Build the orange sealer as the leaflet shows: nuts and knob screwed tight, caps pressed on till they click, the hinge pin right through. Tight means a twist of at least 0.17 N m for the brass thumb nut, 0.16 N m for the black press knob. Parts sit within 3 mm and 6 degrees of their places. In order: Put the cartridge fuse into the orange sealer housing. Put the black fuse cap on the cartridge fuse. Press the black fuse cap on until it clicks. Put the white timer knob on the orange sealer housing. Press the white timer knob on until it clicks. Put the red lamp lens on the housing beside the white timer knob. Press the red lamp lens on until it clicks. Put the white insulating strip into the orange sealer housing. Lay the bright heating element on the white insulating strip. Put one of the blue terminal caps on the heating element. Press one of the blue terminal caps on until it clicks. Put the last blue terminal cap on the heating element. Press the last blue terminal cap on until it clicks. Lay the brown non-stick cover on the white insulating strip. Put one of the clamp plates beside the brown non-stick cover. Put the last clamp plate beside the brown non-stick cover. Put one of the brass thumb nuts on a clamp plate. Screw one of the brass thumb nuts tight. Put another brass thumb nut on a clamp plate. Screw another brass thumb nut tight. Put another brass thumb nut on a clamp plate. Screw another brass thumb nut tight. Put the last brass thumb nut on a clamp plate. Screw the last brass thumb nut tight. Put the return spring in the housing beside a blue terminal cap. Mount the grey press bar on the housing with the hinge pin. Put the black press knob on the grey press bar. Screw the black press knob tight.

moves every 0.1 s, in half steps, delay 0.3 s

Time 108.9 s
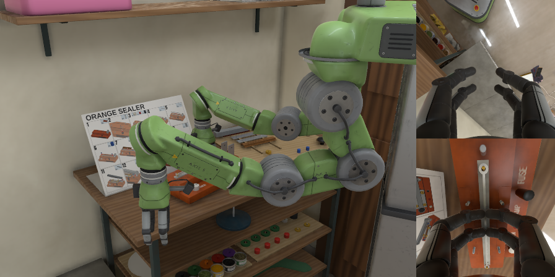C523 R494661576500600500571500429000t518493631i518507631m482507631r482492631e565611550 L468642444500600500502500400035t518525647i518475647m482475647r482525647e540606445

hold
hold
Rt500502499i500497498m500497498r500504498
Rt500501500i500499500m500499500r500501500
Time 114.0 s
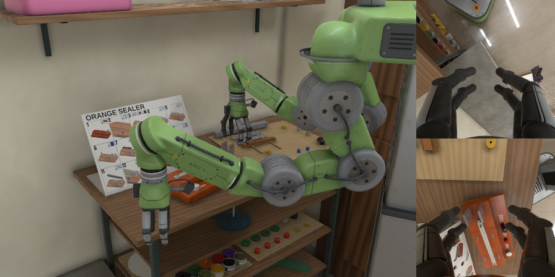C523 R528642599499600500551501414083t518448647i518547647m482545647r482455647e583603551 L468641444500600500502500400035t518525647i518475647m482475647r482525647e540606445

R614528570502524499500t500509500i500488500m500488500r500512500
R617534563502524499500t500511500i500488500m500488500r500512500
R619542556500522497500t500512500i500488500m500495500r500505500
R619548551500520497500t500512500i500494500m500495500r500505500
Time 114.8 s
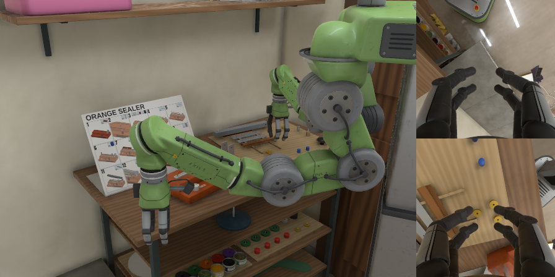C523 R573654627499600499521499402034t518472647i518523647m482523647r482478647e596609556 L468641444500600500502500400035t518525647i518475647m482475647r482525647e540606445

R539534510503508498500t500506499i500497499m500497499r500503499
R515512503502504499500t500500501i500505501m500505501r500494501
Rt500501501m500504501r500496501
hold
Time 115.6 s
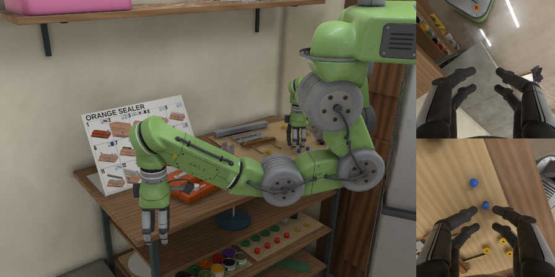C523 R591666633500600500509500400025t518479647i518520646m482520647r482480647e600615557 L468641444500600500502500400035t518525647i518475647m482475647r482525647e540606445

R502520499
R503536498
R503528498
R502508499
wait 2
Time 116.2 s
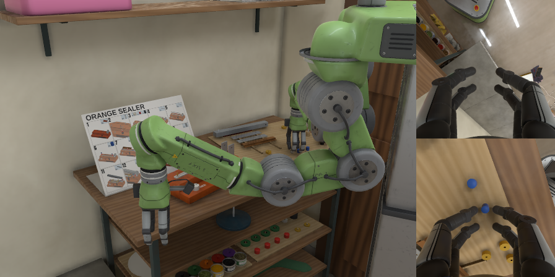C523 R592671633500600500509500400025t518480647i518520646m482520647r482480647e600617557 L468642444500600500502500400035t518525647i518475647m482475647r482525647e540606445

hold
Rt500503500i500498500m500497500r500503500
Rt500505500i500496500m500495500r500505500
Rt500505500
Rt500505500i500496500m500495500r500505500
Rt500505500i500496500m500495500r500505500
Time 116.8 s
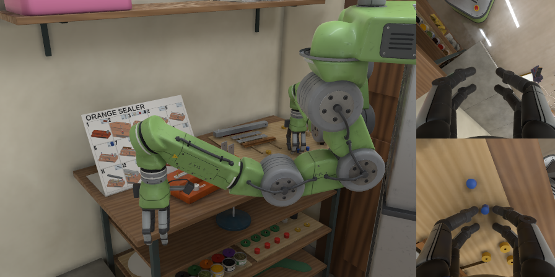C523 R592671633500600500509500400023t518481647i518520646m482519647r482481647e600618557 L468641444500600500502500400035t518525647i518475647m482475647r482525647e540606445

Rt500505500i500496500m500495500r500505500
Rt500503500i500498500m500495500r500505500
Rt500499500i500501500m500495500r500505500
Rm500495500r500505500
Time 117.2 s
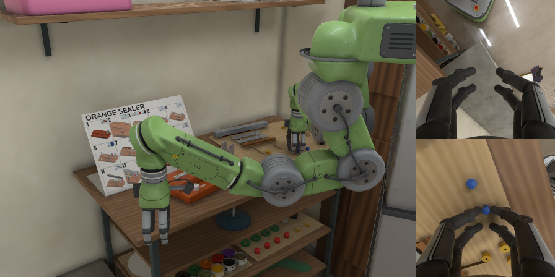C523 R592671633500600500509500400013t518487647i518516647m482514647r482487647e600618557 L468641444500600500502500400035t518525647i518475647m482475647r482525647e540606445

Rm500495500r500505500
Rt500503499i500497499m500498499r500502499
Rt500507498i500491497m500494497r500506497
Rt500510496i500486495m500489494r500511494
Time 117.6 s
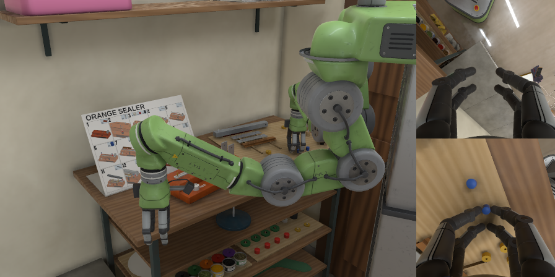C523 R592671633500600500509500400014t518486647i518516647m482508647r482492647e600618557 L468641444500600500502500400035t518525647i518475647m482475647r482525647e540606445

Rt500510496i500485495m500488494r500512494
Ri500486495
hold
hold
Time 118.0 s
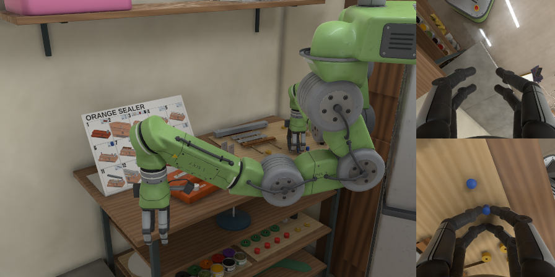C523 R592671633500600500509500400010t518489646i518514646m482506646r482494646e600618557 L468641444500600500502500400035t518525647i518475647m482475647r482525647e540606445

R499478498
R492456496
R473450491
R452456485
R427456476
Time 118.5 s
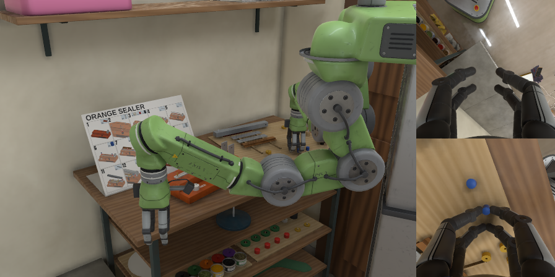C523 R591670633500600500509500400009t518489646i518514646m482506646r482495646e600617557 L468641444500600500502500400035t518525647i518475647m482475647r482525647e540606445

R407452469
R393452462
R390454457
R390458452
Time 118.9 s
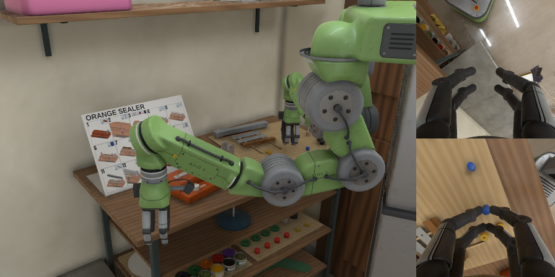C523 R582660630500600500509500400009t518489646i518514646m482506646r482495646e598613556 L468641444500600500502500400035t518525647i518475647m482475647r482525647e540606445

R392460448
R394466441
R395470435
R397474431
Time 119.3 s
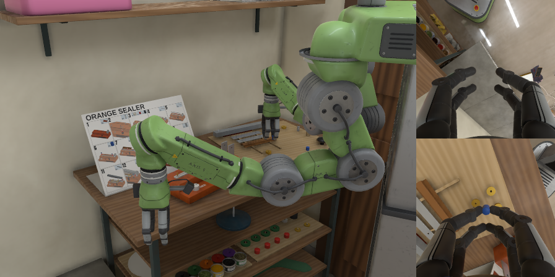C523 R559651622501600501509501400009t518489646i518514646m482506646r482495646e593610556 L468642444500600500502500400035t518525647i518475647m482475647r482525647e540606445

R397480428
R395486432
R390492439
R388498446e437484507
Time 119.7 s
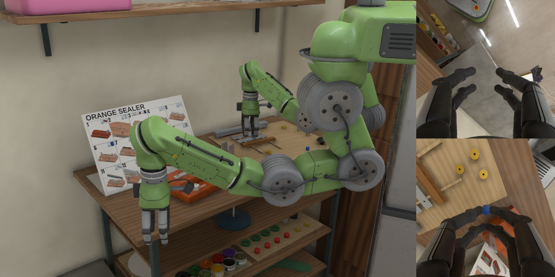C523 R537644609501600501509500400009t518489646i518514646m482506646r482495646e586607555 L468641444500600500502500400035t518525647i518475647m482475647r482525647e540606445

R394510454e440478504
R427532469e462498500
R464552483
R491540495
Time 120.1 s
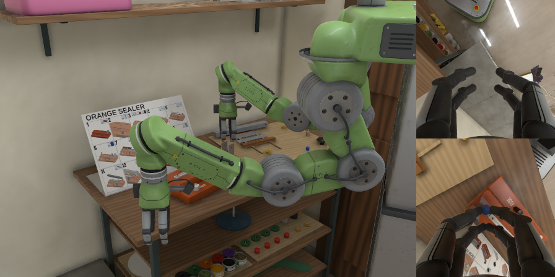C523 R514643596501600500509500400009t518489646i518514646m482506646r482495646e574604555 L468642444500600500502500400035t518525647i518475647m482475647r482525647e540606445

hold
hold
hold
hold
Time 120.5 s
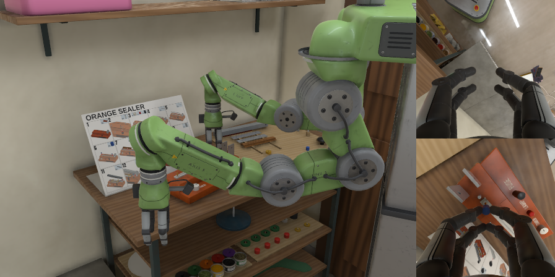C523 R503650591501600500509500400009t518489646i518514646m482506646r482495646e569606555 L468642444500600500502500400035t518525647i518475647m482475647r482525647e540606445

hold
hold
hold
hold
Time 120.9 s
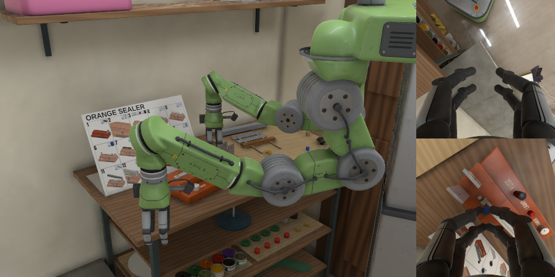C523 R504651591500600500509500400009t518489646i518514646m482506646r482495646e569606555 L468642444500600500503500400035t518525647i518475647m482475647r482525647e540606445

R502500499
hold
R502504499
R504508499
R504510499
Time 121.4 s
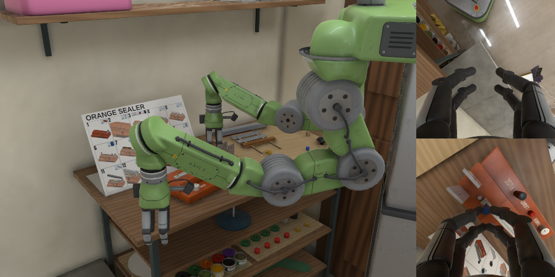C523 R504651591500600500509500400009t518489646i518514646m482506646r482495646e569606555 L468642444500600500502500400035t518525647i518475647m482475647r482525647e540606445

R503510500
R501508502
R503506500
R502504499
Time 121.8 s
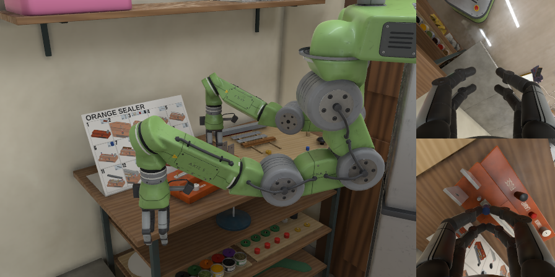C523 R504653591500600500509500400009t518489646i518514646m482506646r482495646e570607555 L468642444500600500502500400035t518525647i518475647m482475647r482525647e540606445

R502504499
R500502500
R502504499
R502504499
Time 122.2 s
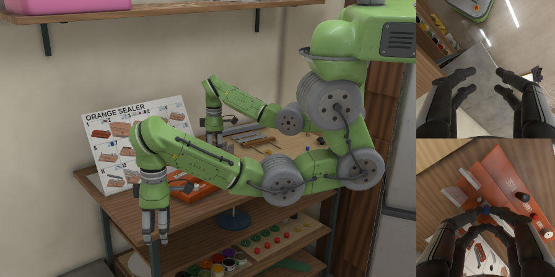C523 R504654591500600500509500400009t518489646i518514646m482506646r482495646e570608555 L468642444500600500502500400035t518525647i518475647m482475647r482525647e540606445

R503506500
R503504500
R503504500
R502504499
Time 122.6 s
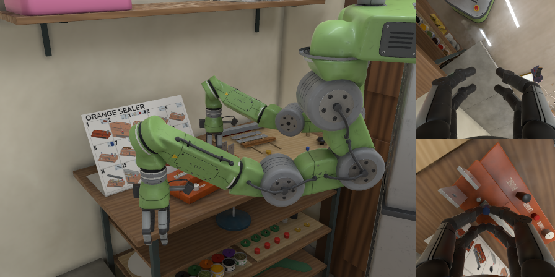C523 R504655591500600500509500400009t518489646i518514646m482506646r482495646e570609555 L468642444500600500502500400035t518525647i518475647m482475647r482525647e540606445

hold
hold
hold
Rt500497499i500502500
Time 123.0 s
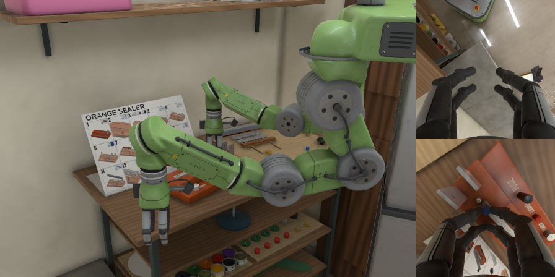C523 R504656591500600500509500400009t518489646i518514646m482506646r482495646e570610555 L468642444500600500502500400035t518525647i518475647m482475647r482525647e540606445

hold
Rt500497499
Rt500496499i500502499
Rt500494501i500503500
Rt500494501
Ri500504501
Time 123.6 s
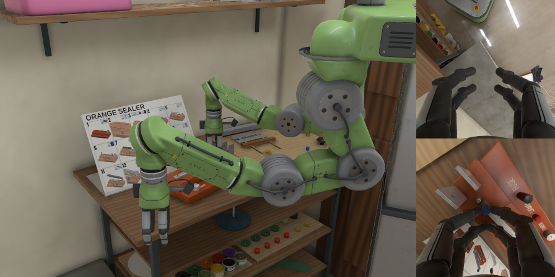C523 R504656591500600500509500400014t518486646i518516646m482506646r482495646e570610555 L468642444500600500502500400035t518525647i518475647m482475647r482525647e540606445

hold
hold
R503486500
R503474500i500501500
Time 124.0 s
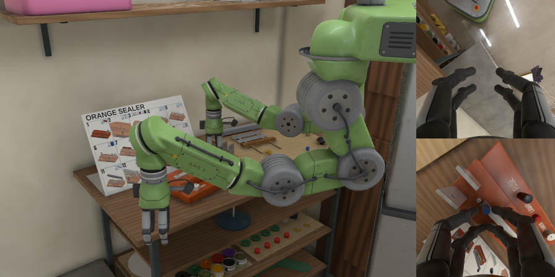C523 R504656591500600500509500400024t518479646i518520647m482506646r482495646e570610555 L468642444500600500502500400035t518525647i518475647m482475647r482525647e540606445

R502478499
hold
hold
hold
R502496499t500504500i500495500m500498501r500501501
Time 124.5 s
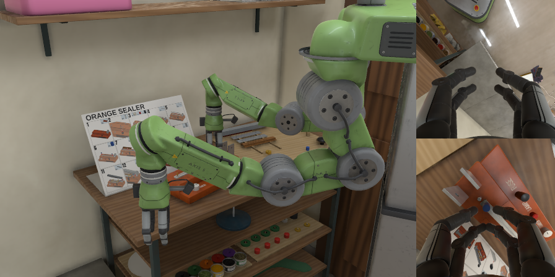C523 R504653591500600500509500400026t518479646i518521647m482506646r482495646e570608555 L468642444500600500502500400035t518525647i518475647m482475647r482525647e540606445

R502494499m500499501
R502494499t500504500i500495500
Rt500504501i500494500
R502498499t500504500i500495499
Rt500505500i500494500m500497499
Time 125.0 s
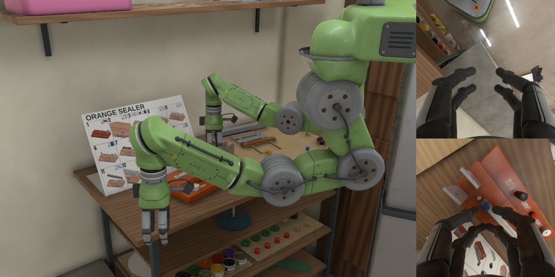C523 R504652591500600500509500400020t518482646i518518647m482507647r482493647e569608555 L468642444500600500502500400035t518525647i518475647m482475647r482525647e540606445

Rt500506500i500495500
Rt500505500i500495500
Rt500505500i500495500
Rt500505500i500495500r500503499
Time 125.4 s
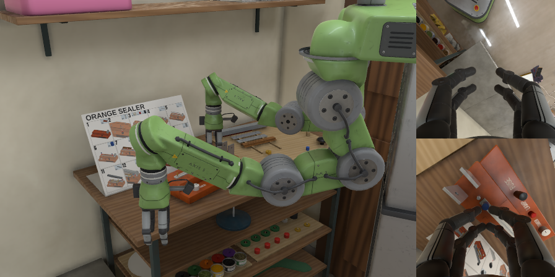C523 R503652591500600500509500400010t518487647i518512646m482507647r482493647e569607555 L468642444500600500502500400035t518525647i518475647m482475647r482525647e540606445

R503504500t500504498i500494497m500492496r500509496
R503508500t500515492i500478488m500475487r500525487
R502514499t500519489i500472483m500470482r500530482
R502516499t500512494i500482491m500479489r500520489
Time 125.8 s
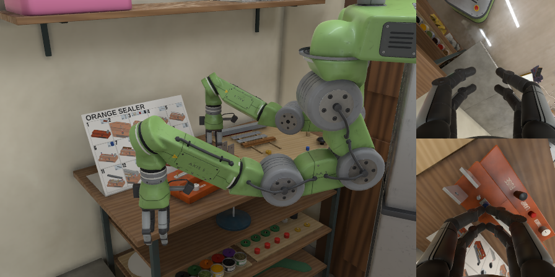C523 R503652591500600500509500400000t518493647i518507647m482507647r482493647e569607555 L468642444500600500502500400035t518525647i518475647m482475647r482525647e540606445

R503522500t500504498i500494498m500490496r500510496
R503526500
R503528500
R503524500t500506498m500489495r500512495
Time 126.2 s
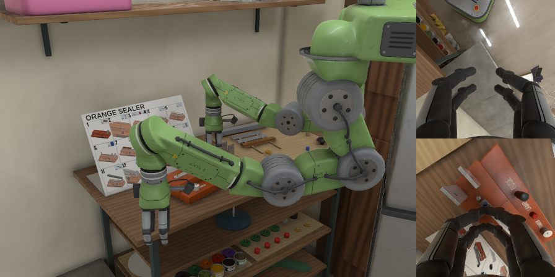C523 R503654591500600500509500400000t518494646i518505645m482505646r482495647e569608555 L468641443500600500502500400035t518525647i518475647m482475647r482525647e540606445

R503510500
R503494500
R503492500
Ri500492497m500488495
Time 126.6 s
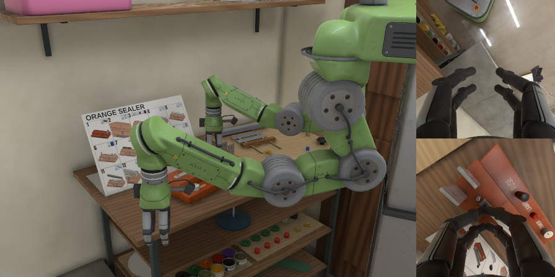C523 R503654591500600501509501400000t518493646i518505644m482506647r482494647e569609555 L468641443500600500502500400035t518525647i518475647m482475647r482525647e540606445

Rt500507497i500490496m500487494r500513494
Rt500508497i500489495m500486493r500514493
Rt500509496i500488494m500484492r500515492
Ri500486493m500483491r500517491
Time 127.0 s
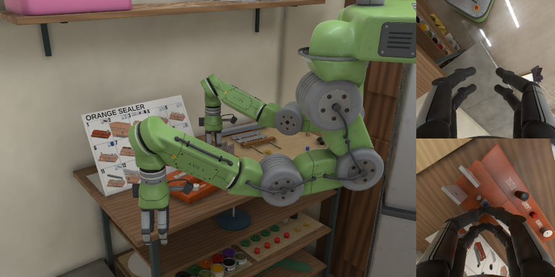C523 R503653591500600500509500400000t518494646i518506646m482506647r482495647e569608555 L468642444500600500502500400035t518525647i518475647m482475647r482525647e540606445

R504484502t500507496i500489494m500486493r500514493
R507460502t500498499i500500498m500498497r500502497
R522450508500502500500t500488500i500512500m500511499r500488499
R544458516500504500500t500485501i500516502m500516500r500484500
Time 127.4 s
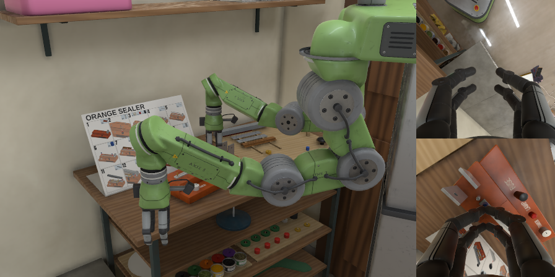C523 R504653591500600500509500400000t518494646i518505646m482506647r482495647e569608555 L468641443500600500503500400035t518525647i518475647m482475647r482525647e540606445

R572474530500508500500t500488501i500514502m500514501
R598486543499510498500
R612494554499510498500r500497500e556502496
R616500559499510498500e553512499 Le498498501
